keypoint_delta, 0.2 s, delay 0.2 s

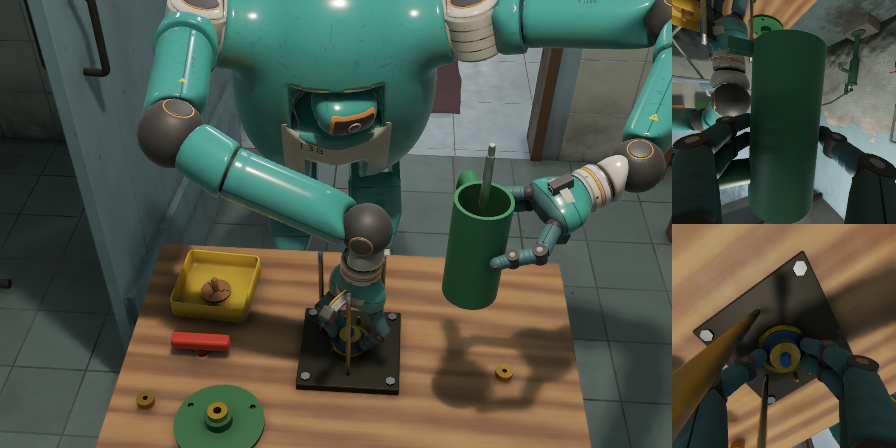R 18 999 843, -8 99 6, -82 -10 56, 36, tips 0 -27 145, 12 26 146, -12 26 147. L 186 739 778, -90 22 -38, 39 0 -92, 67, tips 0 43 145, 12 -41 146, -12 -42 147. Base. Camera 1049, 0 67 74, 100 1 0

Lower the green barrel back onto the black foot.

R500465501504501497496500502t500500500i500501500m500501500 L500497501494499514505498487t500453482i500540488m500541488 B500500500
